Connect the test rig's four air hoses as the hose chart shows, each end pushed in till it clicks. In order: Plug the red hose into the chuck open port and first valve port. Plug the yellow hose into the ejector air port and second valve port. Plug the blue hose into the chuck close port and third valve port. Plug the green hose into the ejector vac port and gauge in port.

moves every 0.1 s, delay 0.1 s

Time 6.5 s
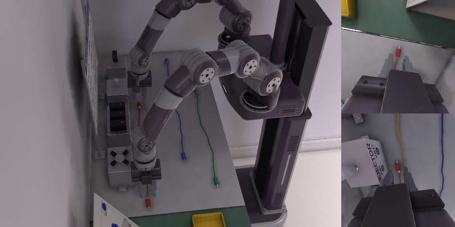C544 R468801589493599515599505513030e512691602 L481801465502599485401501489030e521694501

hold
R502499502 L502497502
hold
hold
hold
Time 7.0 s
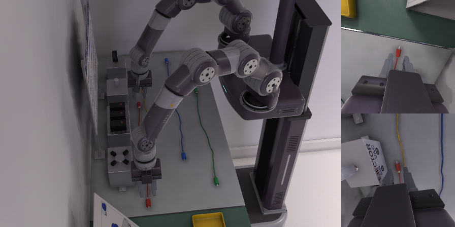C544 R468801589493599515599505513030e512691602 L481800465502599485401501489030e521694501

R499511498500501500493 L500511502
R497523496 L500522503499499501500
R497525497 L500524503
R499520499499500501500 L500519502
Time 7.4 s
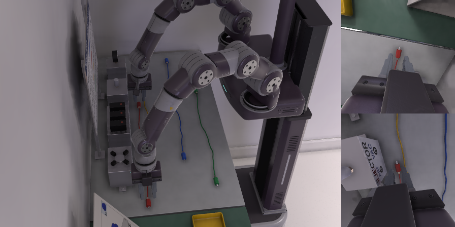C544 R467806588493599515599505512023e510695601 L481805466502599484401500488030e520697501

R501513501 L501512501
R502507501 L501506501
R502504501 L502503502
R501502501 L501502501
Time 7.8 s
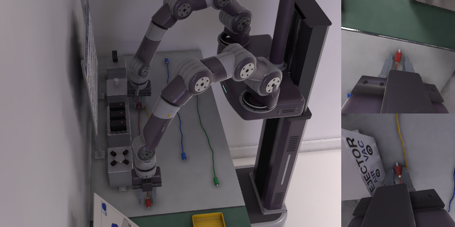C544 R467812588493599514599506512023e508700600 L481812466502599484401500488030e518701500

hold
R500500501
L501499501
R501499501500500500477 L501499502500500500470
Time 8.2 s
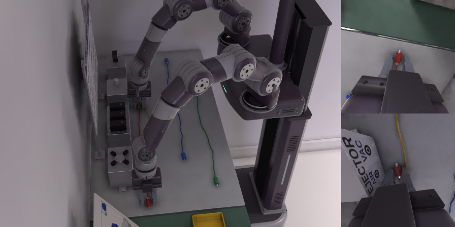C544 R467813588493599514599506512023e508700600 L481812466502599484401500488030e518702500

hold
hold
hold
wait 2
R502482500500499500500 L501481502500502500500
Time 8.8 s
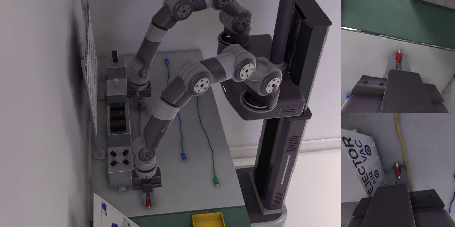C544 R467813588493599514599505512016e508700600 L481813466502599484401500488015e518702500

R502467497500496500500 L501466505500505500500
R506468488500487500500 L503467513500513500500
R509479479500478500500 L504479520500522501500
R509488473500473500500 L504488524501527501500
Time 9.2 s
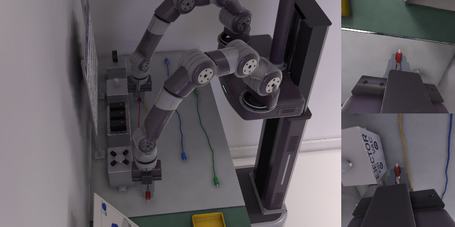C544 R468803585491599513598506521016e512693600 L481803468500599484400499498015e521694503

R509495471500471499500 L503494524501528500500
R510497470499471499500 L503497525501529500500
R510497471499471500500 L504497526501529501500
R510496471499471500500 L505496526501529501500
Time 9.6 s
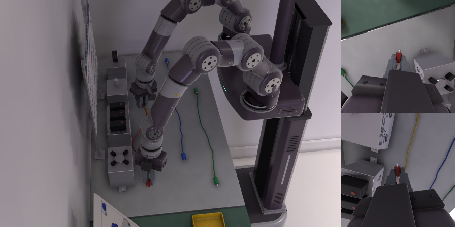C544 R472800571487599508577505563016e517691594 L482800480492599487410498544014e524686509

R511496471499471500500 L505497526501529500500
R511497471499471500500 L504498526501528500500
R510498471499471500500 L504497526501528501500
R510498470499471499500 L503498526502528500500
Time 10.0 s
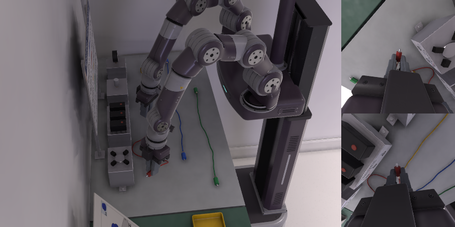C544 R476799560484599502548506588016e520691590 L484799489487599491433497574013e526683512

R509499470499472499500 L502499526502528500500
R504502473499475500500 L498501524501525500500
R498504476499480500500 L494504522501521500500
R493508481499485500500 L488507519501516500500
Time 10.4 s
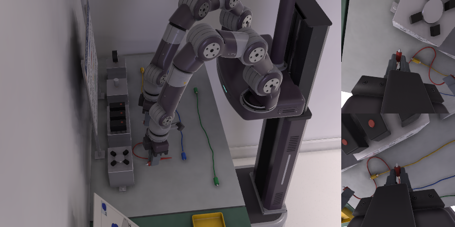C544 R479799547485599495509506599016e521693585 L484799500485599499467496594013e526682515

R489510484499489500500 L485510516501511500500
R489509488499493500500 L486509512501507501500
R491506492499496500500 L489506509500505501500
R495503496500498501500 L493503506
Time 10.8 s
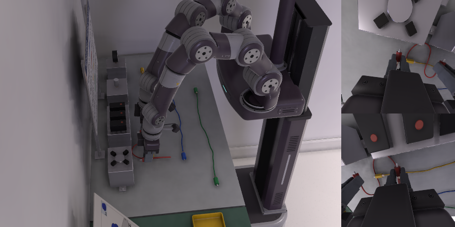C544 R475803539487599493491506599016e518700581 L478803506485599503485495599013e521687517

R497502498500499501500 L497501504500502500500
R499501499 L499500502
R499500500
L500499501
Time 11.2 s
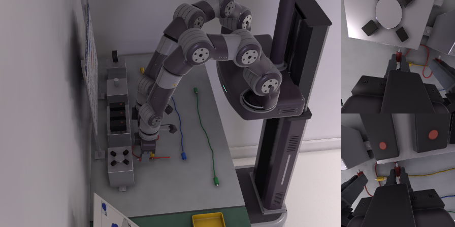C544 R473805537487599492489506599016e517702580 L476804508485599504489495599014e520688518

R501499501500499500500
R501499501
hold
L500499501
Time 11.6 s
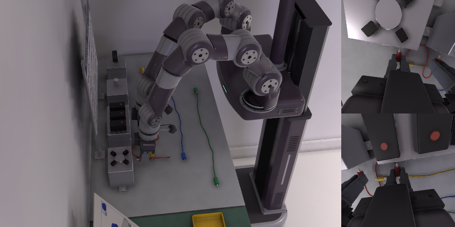C544 R473805537487599492488506599016e517702580 L475804508485599504489495599013e520688518

R497499503 L496499498
R494500504 L493498496
R494500503 L493498497
R494499501 L493498499
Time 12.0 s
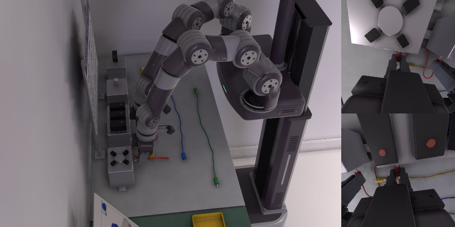C544 R471805538487599492488506599016e516703580 L473804507485599504489495599013e519689518

R494499500 L493499500
R493499500 L493499500
R492500500 L489499500
R490500500 L487499499
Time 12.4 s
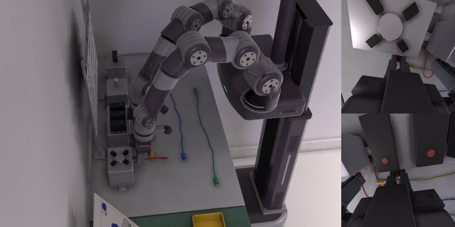C544 R469805538487599492488506599016e514705580 L472804506487599504489494599013e518690517

R491500500 L486499499
hold
hold
L496499500
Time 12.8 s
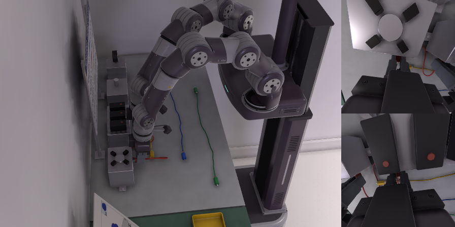C544 R468805538488599492487506599016e513706580 L472804506489599504488494599013e517691517

L504499501499500505500
L506499502499500507500
L504499502499499507500
L499499500499499505500
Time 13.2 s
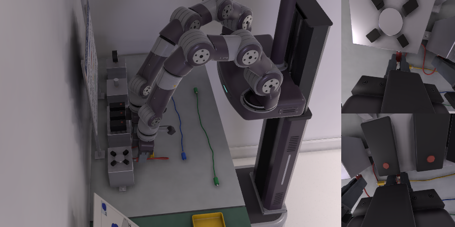C544 R468805538489599492487506599016e513706581 L473804507479598503489495599013e520689518

L496500500
L493500500
L491500500
L491500500
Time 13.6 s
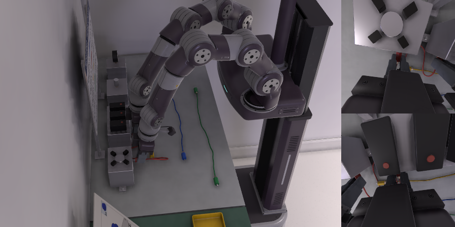C544 R468805537488599492487506599016e513706580 L472804506478598503488495599013e520689518

L489499500
hold
L492500500
hold
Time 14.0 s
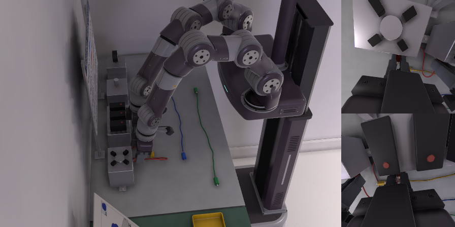C544 R468805537488599492487506599016e513706580 L471804506479598503488495599013e519690518

hold
R491500500 L490500500
R488500500 L487500499
R485500499 L484500499
R484500499 L481500499
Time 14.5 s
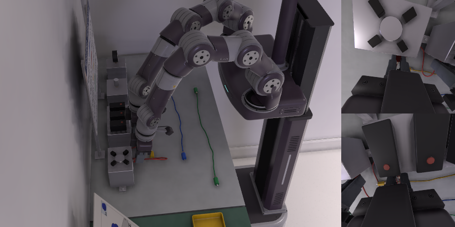C544 R467805537488599493487506599016e512707580 L470804506480598503488495599013e518690517

hold
R487500500 L486500499500500503500
R495500500 L494500500
R502500501 L502500501
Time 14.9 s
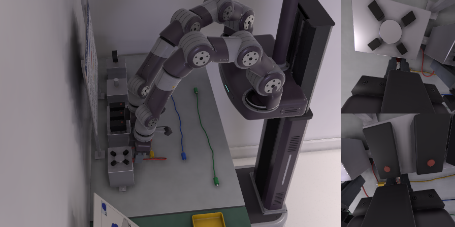C544 R467805537489599493487506599016e512708580 L470804506480598504489494599013e518691517

R504500502 L504500501
hold
hold
L502499502
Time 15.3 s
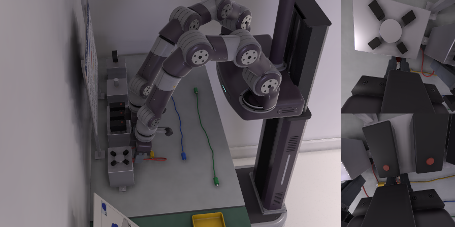C544 R467805537487599492488507599016e514705581 L470804506477597503489494599013e519689517

R503500502500501500515 L502499502500500500517
hold
hold
R501498501
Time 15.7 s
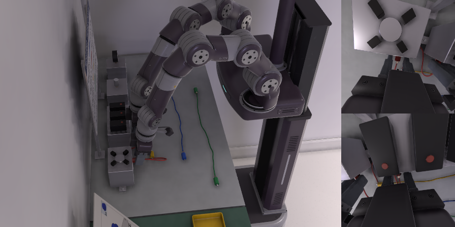C544 R467805538487599492488507599031e514705581 L470804506477597503489494599030e520689518

R502496501500500500489 L502497501500500500489
R510485503 L510486502
R518473507500501500511 L519474504499498500504
R519471524501509500500 L521473506499490499500
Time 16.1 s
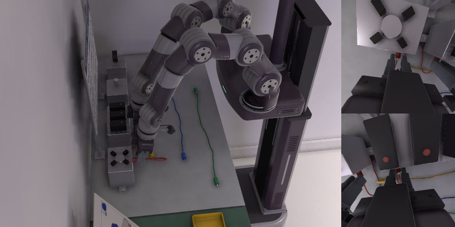C544 R470801538487599492489507599020e515702581 L473800506477597503488494599019e522687518

R514477543501517499500 L517481507500482498500
R505487556501523498500 L510492507500477498500
R498495562502527498500 L504500507500476498500
R495499564502528499500 L502503507500474498500
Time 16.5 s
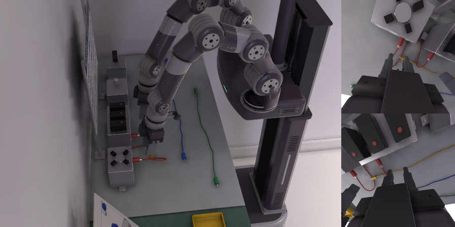C544 R473793560486599497520506598030e519687593 L479794509480598496458495591029e526678522

R496499565502528499500 L503503507500473497500
R498498565502528498500 L504503507500473498500
R498498565502529498500 L504503508501473498500
R498499565502528499500 L504503508501473498500
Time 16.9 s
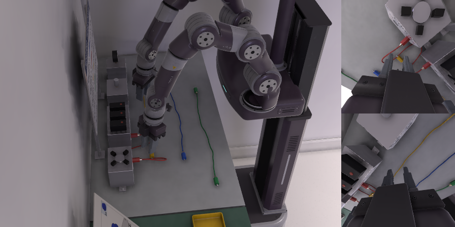C544 R471793587489599504558504581030e518682605 L480796512486598489426497567029e524680526

R497499565502528499500 L503503507501473498500
R497500564501528498500 L503504507501474498500
R497502564501527498500 L503504508501475499500
R497506564501525499500 L503503508501476499500
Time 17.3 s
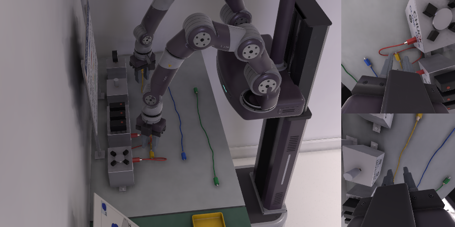C544 R470793610493599507583502555030e516681615 L480798514493599487407499537029e523682528

R498511563501524499500 L503503508502477499500
R498514562501523499500 L503504508502478499500
R497515558501520500500 L503503507502480499500
R498512548502516500500 L502502505501484500500
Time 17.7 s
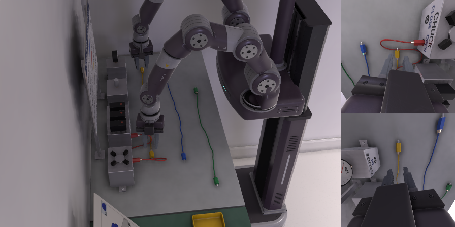C544 R468798636498600509597500524030e511684629 L481799518499599488400500504029e521684530

R500508534502512500500 L502501504501489500500
R501504518501507500500 L502501502501494500500
R501501507
hold
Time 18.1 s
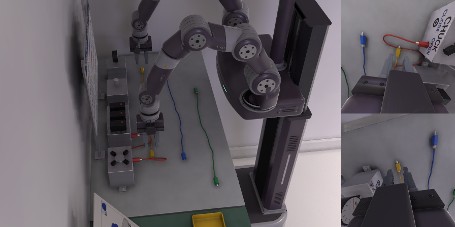C544 R467801649499600510600500509030e508687638 L482800519501599489401500490029e520685531

hold
R501499500
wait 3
R501499499
R501499498 L501500499
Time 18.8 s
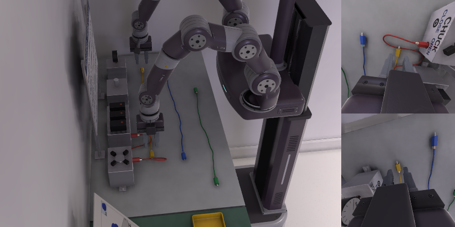C544 R467801649499599510600500510030e508688638 L482800519501599489401500490029e520685531

hold
hold
hold
R501510497500499500500 L500510502500499500497
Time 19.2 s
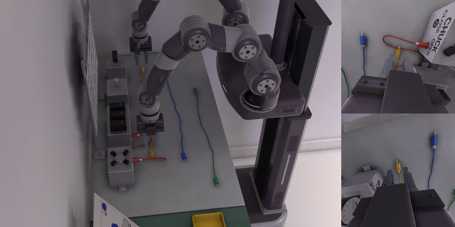C544 R467801648499599510600500510030e508688638 L482800519501599489401500490029e520685530

R501521493500498500500 L499522504500498500500
R500524494 L499524503499498500500
R500520498 L500520500
R501513500 L501513499
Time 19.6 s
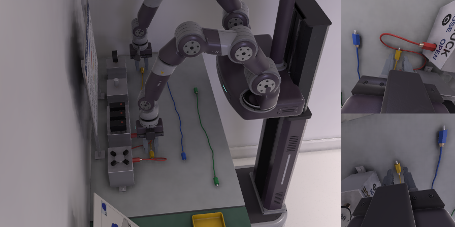C544 R467810646500599510599499511030e505693637 L481809520502599488401500488026e516691531

R502507500 L501507500
R502503500 L501503500
R501502500 L501502500
L501501500
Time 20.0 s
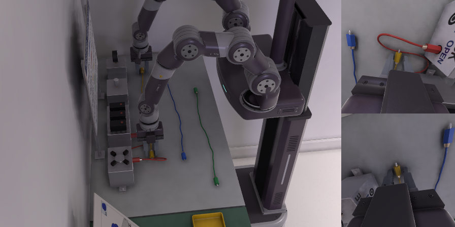C544 R467813646499599510599500511030e503696637 L481812520501599488401500488026e515694531

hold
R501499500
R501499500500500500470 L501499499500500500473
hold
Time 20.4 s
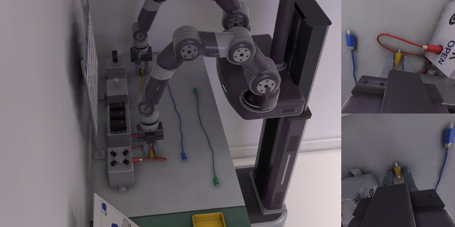C544 R467813647499599510599500511030e503696637 L481813520501599488401500488026e514694531

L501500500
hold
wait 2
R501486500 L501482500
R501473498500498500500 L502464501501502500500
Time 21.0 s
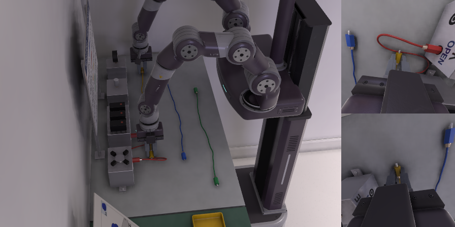C544 R467813647499599510599499511016e503696637 L481813520502599488401500488015e514694531

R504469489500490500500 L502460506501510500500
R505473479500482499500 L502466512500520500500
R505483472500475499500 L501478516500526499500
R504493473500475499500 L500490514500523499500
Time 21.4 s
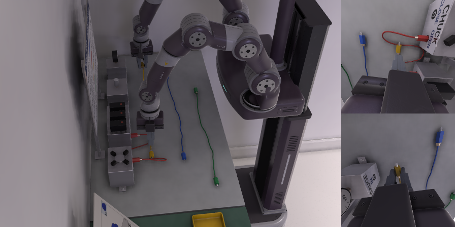C544 R468802642498599510597500525017e509687634 L481798523499599488400499503000e521683533

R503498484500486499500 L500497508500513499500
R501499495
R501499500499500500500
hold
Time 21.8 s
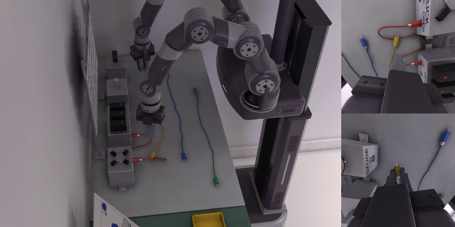C544 R469800635497599510589498546016e510685630 L481796527498599489403501525000e523681535

hold
L501500498500501500530
L502505488500504500500
L503511479501508501500
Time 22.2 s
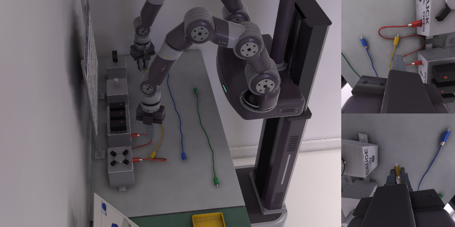C544 R469800635496600509589499546016e510685630 L481796526498599489403501526015e522682534

L503511479501507501500
L503507485500505500500
L502503492
hold
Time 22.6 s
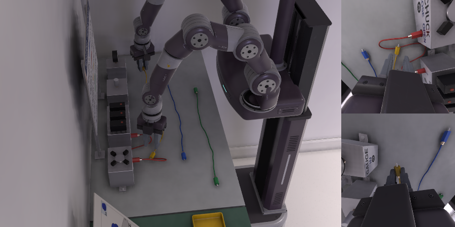C544 R469800635496599509589499546016e510685630 L482800519497599490406500534030e521684530

hold
hold
hold
L502510500493501500496
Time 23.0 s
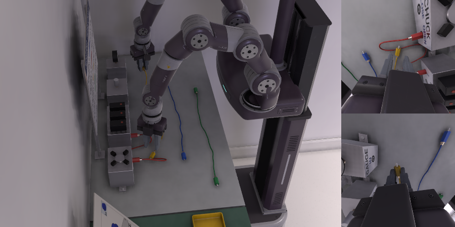C544 R469800635496600509589499546016e510685630 L482800518497599490406501535030e521684530

L502521501488501499500
L501524502491501499500
L501520501496500500500
L502514500
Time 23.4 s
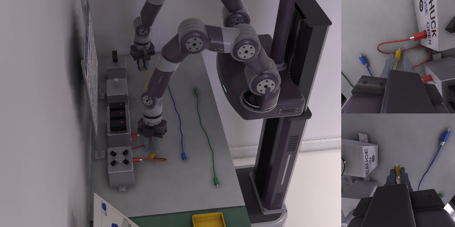C544 R469800635496599509589499546016e510685630 L482807518498598479407506535026e518690533

L501507500
L501503500
L501502500
hold
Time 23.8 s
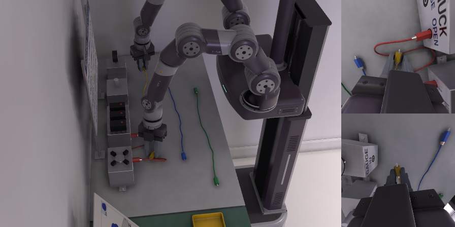C544 R469800635496599509589499546016e510685630 L482812518498597478407506535026e516694534

L501500500
L501500500500500500474
hold
hold
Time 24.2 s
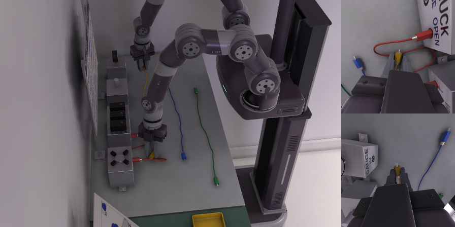C544 R469800635496600509589499546016e510685630 L482812518498597477407506535016e516694534

hold
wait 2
L501481500
R501499498500498500500 L501464502500502500500
R503498488500489500500 L501460510502510499500
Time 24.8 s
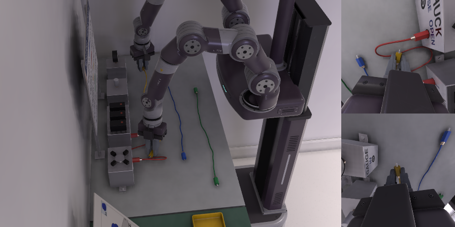C544 R469800635497600509588499547016e510685630 L482805519497597478407505536015e519688534

R505498477500479500500 L501467518503519498500
R506497470500473499500 L501480523503524498500
R507497467500470499500 L501491526504527498500
R506498465500469499500 L500496527504529498500
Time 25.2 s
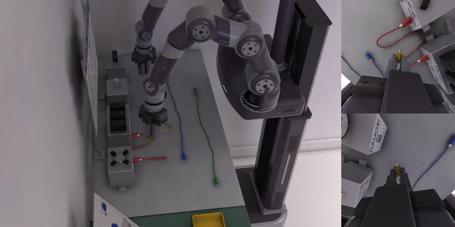C544 R471800623494599508565498576016e512684623 L482795528493598483424506565015e524680538

R506498465499468500500 L500498527503529498500
R506498465498468500500 L500498528503529499500
R505498465498469500500 L500499528504528500500
R501502462498469500500 L493504530504528500500
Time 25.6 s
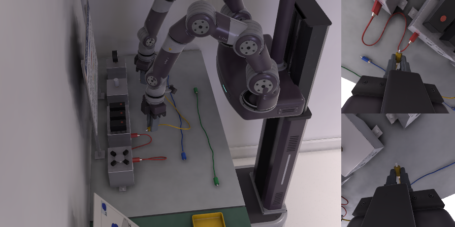C544 R473799610491600504529498596016e513683618 L482795538490599490454504588015e525679541

R495506461498470500500 L486511529503527499500
R488510468499479500500 L479517522502520499500
R485512477499488500500 L476519515502511500500
R488510486499494500500 L481515509501505500500
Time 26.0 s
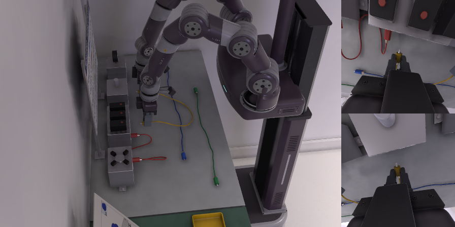C544 R470802595491600500492499600016e512686610 L475801549490599497485501599015e520683545

R493506492499497500500 L489510505501503500500
R497502496 L495504503
L498501501500501501500
R500500500500500501500
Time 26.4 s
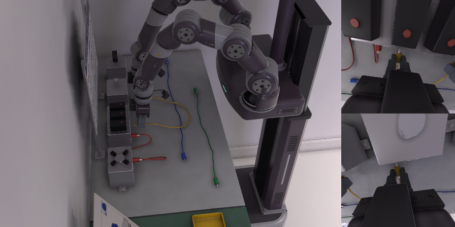C544 R467805592491600499488500599016e509690608 L470805551490599499489500599015e515689546

hold
hold
hold
R498499501 L498499498
R494499501 L496499496
